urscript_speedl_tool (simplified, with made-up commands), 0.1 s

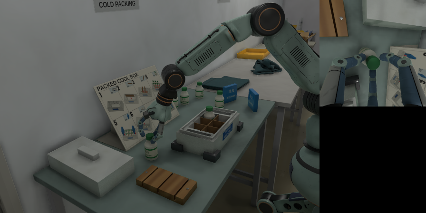R -63 467 847, -38 92 3, -39 -19 90, 39, tips 0 -28 147, 24 14 147, -24 14 147. Base. Camera 566, -2 38 93, 100 6 0

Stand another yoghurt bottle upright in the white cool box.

speedl(in_tool([0.001, 0.001, -0.005, 0.00, 0.00, 0.00]), a=5)
rq_move(203)
set_thumb([0.000, 0.030, 0.000])
set_index([-0.020, -0.011, 0.000])
set_middle([0.021, -0.016, -0.001])
set_base([0.000, 0.000, 0.00])
